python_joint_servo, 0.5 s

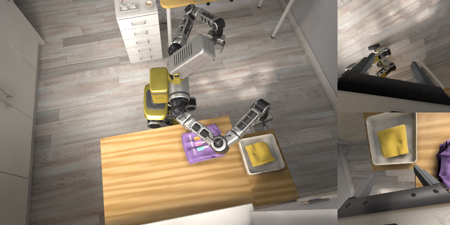R joints 110 50 -89 90 -94 106 -68, 499 -312 187, 17 -21 -96, -96 -27 -11, 105. L joints 120 68 -84 124 -60 111 -58, 301 264 202, 0 0 -100, 87 -50 0, 99. Torso joints 231. Base. Camera 20 -754 1459, -3 40 -91, 100 -3 -4
right.servo_j([1.913, 0.873, -1.551, 1.568, -1.634, 1.852, -1.186])
right.gripper.move(0.105)
left.servo_j([2.086, 1.188, -1.462, 2.165, -1.054, 1.933, -1.006])
left.gripper.move(0.099)
torso.move(0.231)
base.move(0.000, 0.000, 0.000)

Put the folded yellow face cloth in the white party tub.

right.servo_j([2.027, 0.734, -1.729, 1.534, -1.547, 1.819, -1.126])
right.gripper.move(0.110)
left.servo_j([2.088, 1.186, -1.460, 2.162, -1.051, 1.936, -1.005])
left.gripper.move(0.110)
torso.move(0.230)
